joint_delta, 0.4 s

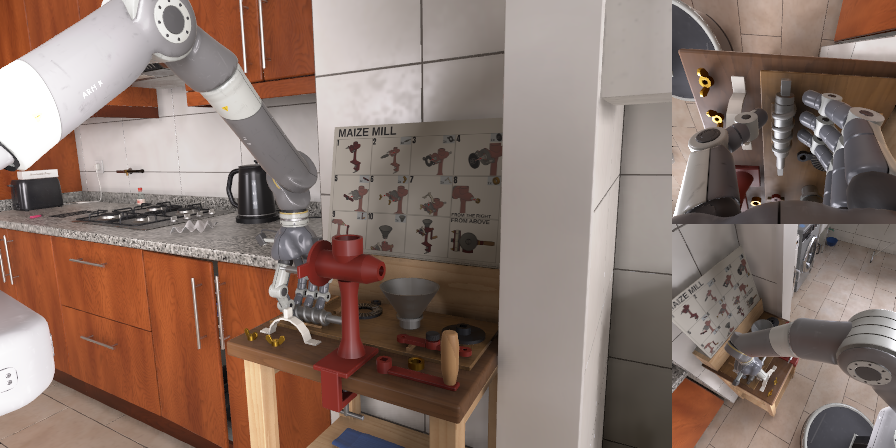R joints -4 47 5 86 -20 55 -12, 676 84 43, 0 0 -100, 99 15 0, 43, tips 0 -35 175, 30 32 178, 0 32 178, -30 32 178. Torso joints 796. Base. Camera 10 -628 389, 73 66 -18, 66 -75 -4

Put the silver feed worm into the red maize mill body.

R500512499499503486505501t500500500i500500500m500500500r500500500 B500500500
